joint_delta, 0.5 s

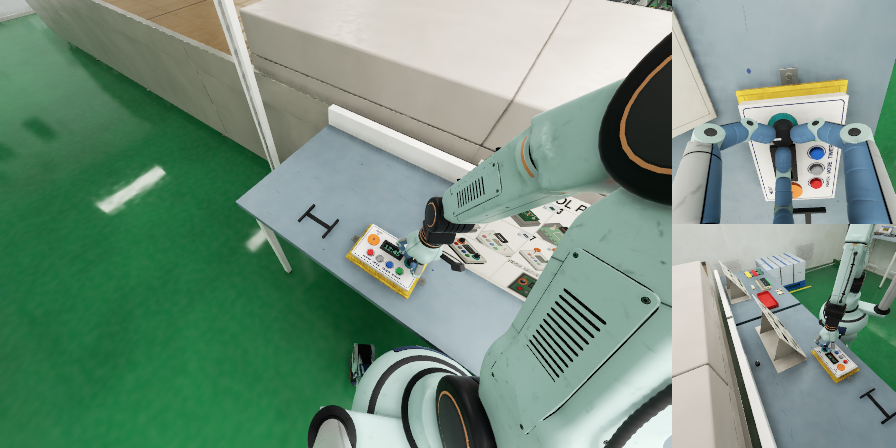R joints -4 17 138 -2 18 -108, 312 24 910, 1 0 -100, -41 91 -1, 19, tips 0 -19 132, 15 8 132, -15 8 132. Torso joints 299. Base. Camera 38 218 1536, 51 6 -86, 12 -99 0

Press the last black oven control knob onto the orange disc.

R500501500499499502515t500494500i507505500m493505500 B500500500
